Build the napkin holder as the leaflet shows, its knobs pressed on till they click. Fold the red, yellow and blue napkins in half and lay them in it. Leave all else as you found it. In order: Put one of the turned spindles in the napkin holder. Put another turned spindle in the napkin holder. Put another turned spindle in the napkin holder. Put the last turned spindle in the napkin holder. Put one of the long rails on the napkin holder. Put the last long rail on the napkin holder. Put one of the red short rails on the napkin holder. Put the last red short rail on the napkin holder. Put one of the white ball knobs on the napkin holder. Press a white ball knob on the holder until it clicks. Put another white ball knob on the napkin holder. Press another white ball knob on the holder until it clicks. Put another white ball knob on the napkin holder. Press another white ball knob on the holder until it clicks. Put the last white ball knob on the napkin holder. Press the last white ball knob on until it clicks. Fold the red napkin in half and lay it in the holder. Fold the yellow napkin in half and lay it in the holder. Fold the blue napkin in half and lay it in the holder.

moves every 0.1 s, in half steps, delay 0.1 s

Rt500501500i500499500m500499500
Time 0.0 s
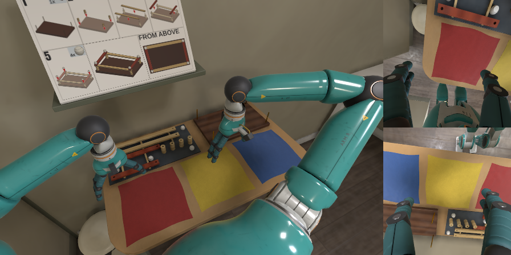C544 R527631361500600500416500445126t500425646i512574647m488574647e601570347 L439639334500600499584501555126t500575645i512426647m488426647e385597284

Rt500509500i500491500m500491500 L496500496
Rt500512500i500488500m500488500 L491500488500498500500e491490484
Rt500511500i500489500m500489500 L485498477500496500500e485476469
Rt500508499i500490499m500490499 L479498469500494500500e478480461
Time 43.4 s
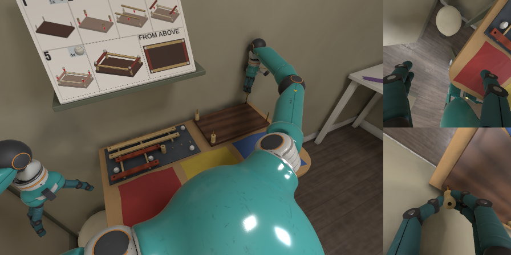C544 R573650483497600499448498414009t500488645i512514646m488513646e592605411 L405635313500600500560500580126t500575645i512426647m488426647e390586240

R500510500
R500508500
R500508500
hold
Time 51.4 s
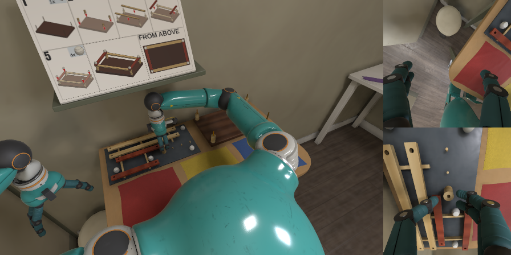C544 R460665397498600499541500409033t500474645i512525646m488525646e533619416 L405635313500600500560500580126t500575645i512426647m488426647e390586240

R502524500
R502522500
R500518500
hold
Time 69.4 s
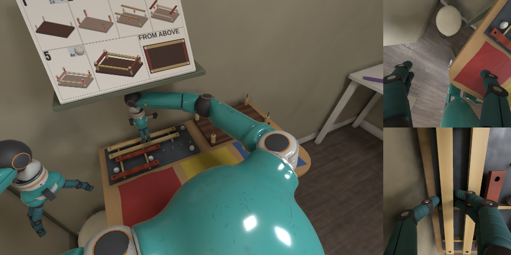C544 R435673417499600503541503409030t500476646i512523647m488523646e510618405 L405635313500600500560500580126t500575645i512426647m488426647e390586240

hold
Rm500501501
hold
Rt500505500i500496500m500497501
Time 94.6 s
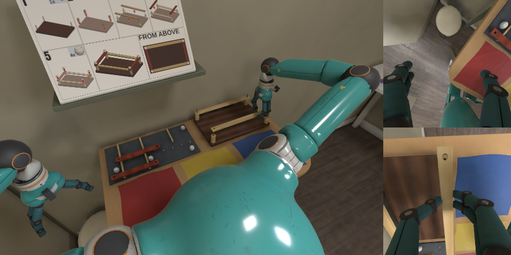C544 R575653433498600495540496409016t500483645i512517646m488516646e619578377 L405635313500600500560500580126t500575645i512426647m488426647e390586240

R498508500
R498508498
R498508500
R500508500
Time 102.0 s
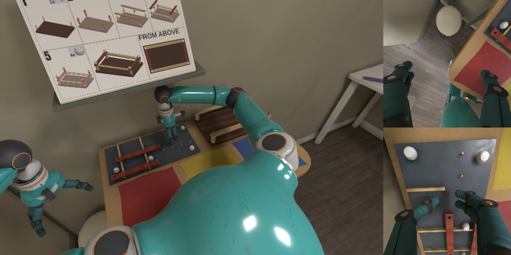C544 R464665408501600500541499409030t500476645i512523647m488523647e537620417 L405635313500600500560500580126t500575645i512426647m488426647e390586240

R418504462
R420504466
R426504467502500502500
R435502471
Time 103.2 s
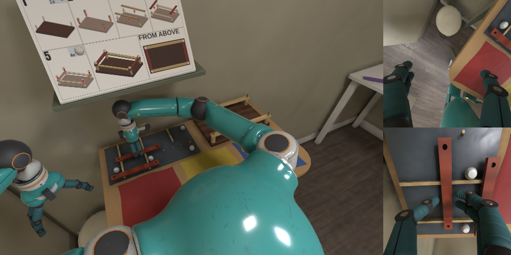C544 R432668392500600500541500409030t500476645i512523647m488523647e505619401 L405635313500600500560500580126t500575645i512426647m488426647e390586240

R500500500
hold
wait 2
R500504502
R500506502
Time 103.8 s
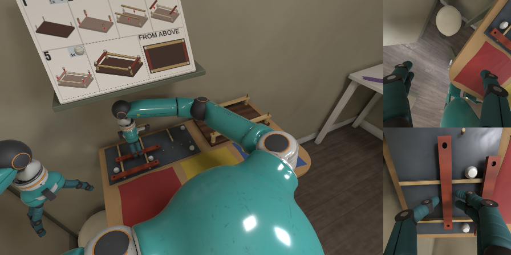C544 R431669392500600500541500409030t500476645i512523647m488523647e505619401 L405635313500600500560500580126t500575645i512426647m488426647e390586240

R500510502
R500514500
R500516500
R500514500
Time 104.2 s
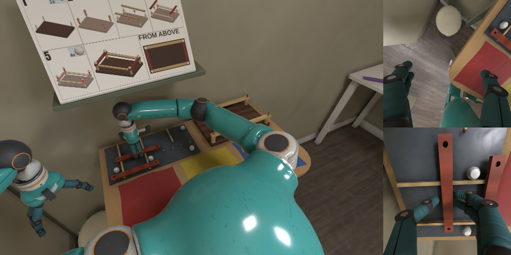C544 R431671392500600500541500409030t500476645i512523647m488523647e506621401 L405635313500600500560500580126t500575645i512426647m488426647e390586240

R500512500
R500510500
hold
hold
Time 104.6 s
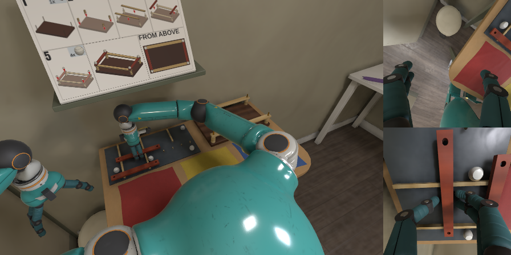C544 R431673393500600500541500409030t500476645i512523647m488523647e506622401 L405635313500600500560500580126t500575645i512426647m488426647e390586240

hold
Rt500505500i500495500m500495500
hold
Rt500505500i500495500m500495500
Rt500505500i500495500m500495500
Rt500505500i500495500m500495500
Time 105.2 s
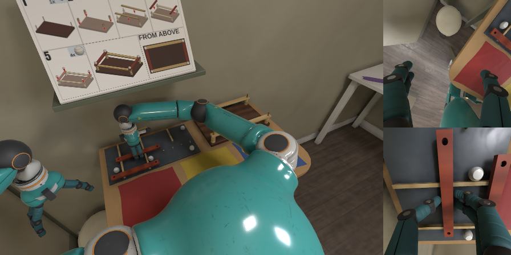C544 R431673393500600500541500409022t500480645i512519647m488519647e506622401 L405635313500600500560500580126t500575645i512426647m488426647e390586240

Rt500501500i500499500m500499500
Rt500506497i500495498m500495498
Rt500512495i500490496m500490496
Rt500516493i500487495m500487495
hold
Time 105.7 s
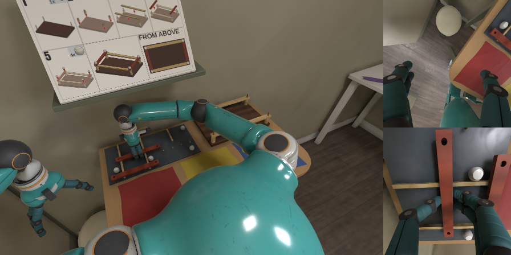C544 R431673393500600500541500409018t500482645i512517647m488517647e506622401 L405635313500600500560500580126t500575645i512426647m488426647e390586240

Rt500516493
hold
Rt500515494
hold
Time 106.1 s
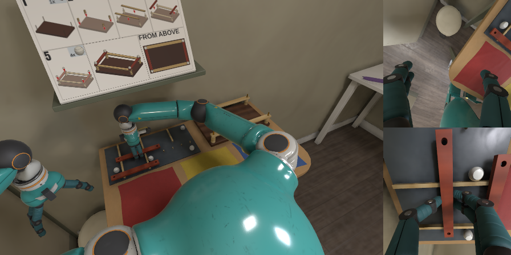C544 R431673393500600500541500409017t500483645i512517646m488517647e506622401 L405635313500600500560500580126t500575645i512426647m488426647e390586240

hold
R500490498
R500480500
R502474502
R508474504
R520480509
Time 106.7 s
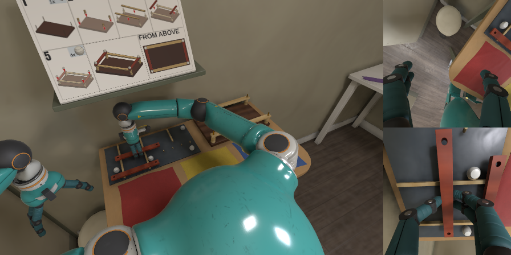C544 R432669393500600500541500409017t500483645i512517646m488517647e506619402 L405635313500600500560500580126t500575645i512426647m488426647e390586240

R535488516
R551494524
R563496527
R574496533
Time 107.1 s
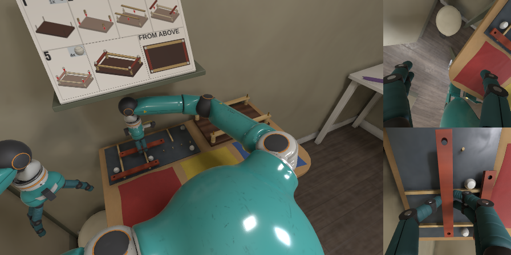C544 R441667397499600500541501409017t500483645i512517646m488517647e516620409 L405635313500600500560500580126t500575645i512426647m488426647e390586240

R580496534
R582496536
R582496536
R580494536498500498500
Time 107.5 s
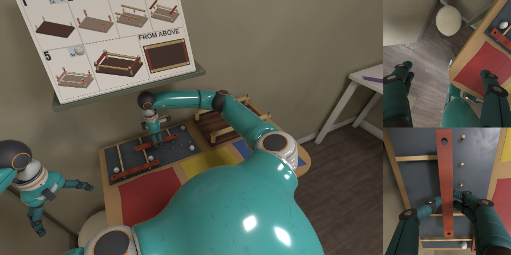C544 R458666404499600501541501409017t500483645i512517646m488517647e533620416 L405635313500600500560500580126t500575645i512426647m488426647e390586240

R580494536
R582494536
R582496536
R582496536
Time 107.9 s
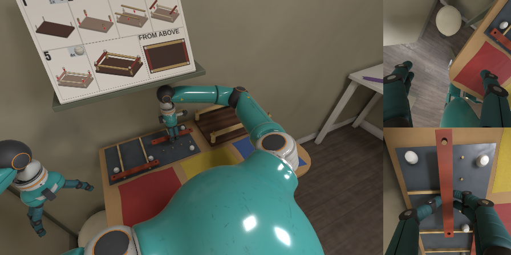C544 R475665412500600500541500409017t500483645i512517646m488517647e551619419 L405635313500600500560500580126t500575645i512426647m488426647e390586240

R582494536
R582494536
R582494538
R582492536500504498500
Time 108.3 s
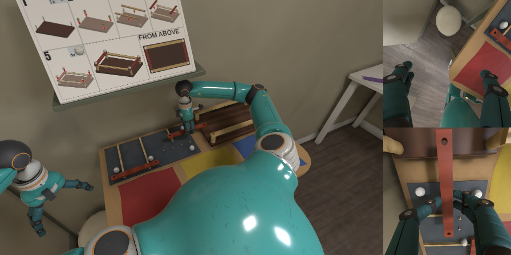C544 R493664421500600500541500409017t500483645i512517646m488517647e569617419 L405635313500600500560500580126t500575645i512426647m488426647e390586240

R580488536500508498500
R580484534500512500500
R580480534500516500500e569466477
R580480534500516500500e567464473
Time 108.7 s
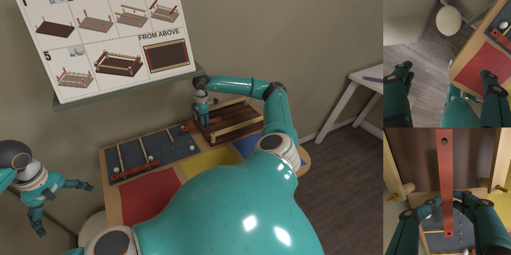C544 R510661428500600500535500406017t500483645i512517646m488517647e585611415 L405635313500600500560500580126t500575645i512426647m488426647e390586240

R578480534500518500500e561470471
R567484529500522498500e551476474
R555488523500528498500e537476478
R545492520500532500500
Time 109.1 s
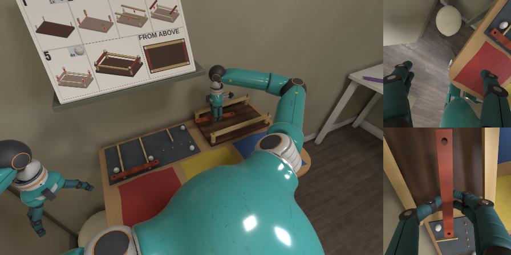C544 R524657435500600500522500403017t500483645i512517646m488517647e594606410 L405635313500600500560500580126t500575645i512426647m488426647e390586240

R541494518500532500500
R543496518500532500500
R541494518500534500500
R541494518500534500500
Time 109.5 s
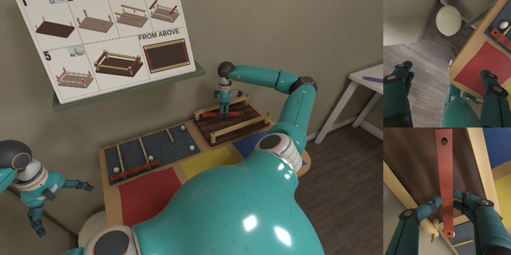C544 R535656439500600500495500400017t500483645i512517646m488517647e602601405 L405635313500600500560500580126t500575645i512426647m488426647e390586240

R541496518500534500500
R541494518502534500500
R541494516502534498500
R541494518500534498500
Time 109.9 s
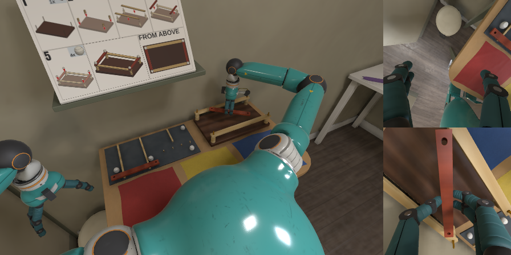C544 R542655443500600500473500404017t500483645i512517646m488517647e605599402 L405635313500600500560500580126t500575645i512426647m488426647e390586240

R539496518500532500500
R539496518500532500500
R541496516500534500500
R543494516500534500500
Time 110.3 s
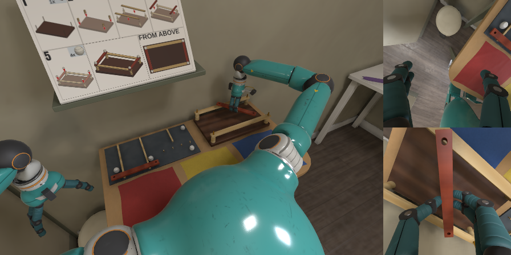C544 R551654447500600500450500413017t500483645i512517646m488517647e608596399 L405635313500600500560500580126t500575645i512426647m488426647e390586240

R541494518500534500500
R541496518500534500500
R541496518502532500500
R541494518502532500500
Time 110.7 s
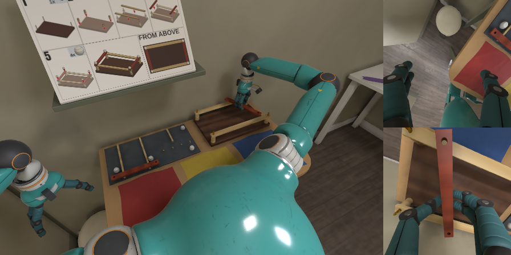C544 R561653451500600500427500431017t500483645i512517646m488517647e611593395 L405635313500600500560500580126t500575645i512426647m488426647e390586240

R539494516500532500500
R539496516500532498500
R535496514500530498500
R531498515500522500500
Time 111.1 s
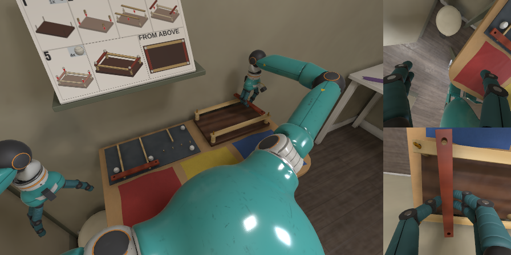C544 R569652455500600500413500451017t500483645i512517646m488517647e612592394 L405635313500600500560500580126t500575645i512426647m488426647e390586240

R529500513500514500500
R529504513500508500500
R527506513
R527506513i500487495m500487495
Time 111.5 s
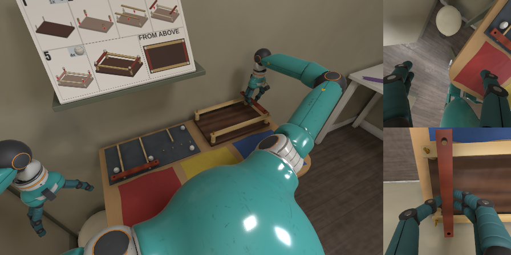C544 R575652458500600500409500459017t500483645i512517646m488517647e613592394 L405635313500600500560500580126t500575645i512426647m488426647e390586240

R529506515
R527506513
R520504509
R512502505
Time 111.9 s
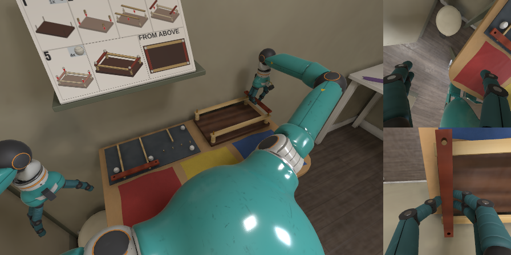C544 R580653461500600500409500459017t500483645i512517646m488516646e613592394 L405635313500600500560500580126t500575645i512426647m488426647e390586240

hold
hold
hold
R498502500
R498504500
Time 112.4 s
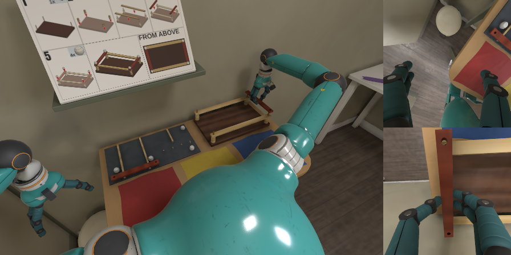C544 R582653462500600500409500459017t500483645i512517646m488516646e613592394 L405635313500600500560500580126t500575645i512426647m488426647e390586240

R498508500
R498508500
R498508500
R500510500
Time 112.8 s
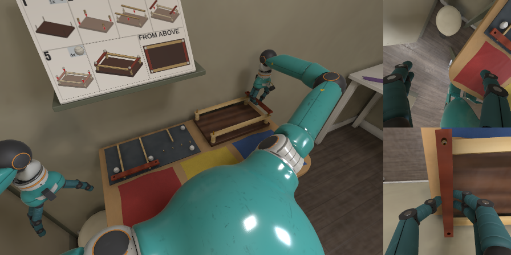C544 R581655462500600500409500459017t500483645i512517646m488516646e613593394 L405635313500600500560500580126t500575645i512426647m488426647e390586240

R500510500
R500508500
R500508498
R500506498
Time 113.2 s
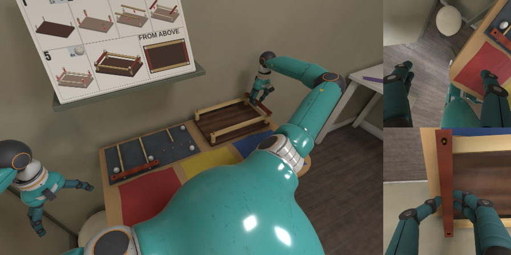C544 R581657462500600500409500459017t500483645i512517646m488516646e613593394 L405635313500600500560500580126t500575645i512426647m488426647e390586240

R500502500
hold
hold
R500504500
R500506500
